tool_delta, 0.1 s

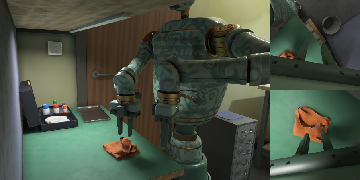R -30 322 772, 0 100 0, 92 0 -39, 32. L 102 271 594, -1 100 0, -38 -1 -92, 36. Base. Camera 404, 1 19 98, 100 -3 0

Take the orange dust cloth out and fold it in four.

R505508500500500483497 B500500500
